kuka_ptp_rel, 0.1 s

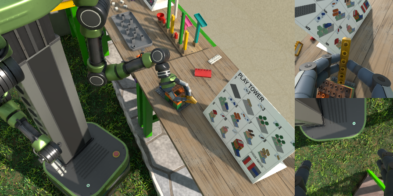R joints 1 -45 112 -1 -107 -1, 72 -222 614, 0 0 -100, 100 0 0, 126, tips 0 -75 146, 12 74 147, -12 74 147. L joints 32 -11 133 42 -99 47, 480 352 909, 75 23 -62, 0 -94 -35, 10, tips 0 13 144, 12 -14 146, -12 -14 146. Torso joints 557. Base. Camera 823 -417 1942, -37 50 -79, 80 60 0

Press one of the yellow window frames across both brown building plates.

R: PTP_REL {A1 0.05, A2 -0.01, A3 0.00, A4 -0.03, A5 0.01, A6 -0.05}
L: PTP_REL {A1 -1.20, A2 -0.32, A3 1.04, A4 -5.36, A5 -2.13, A6 -6.95}
L: GRIP(0.0)
L: SET_thumb({thumb_x 0.0, thumb_y 1.3, thumb_z 1.0})
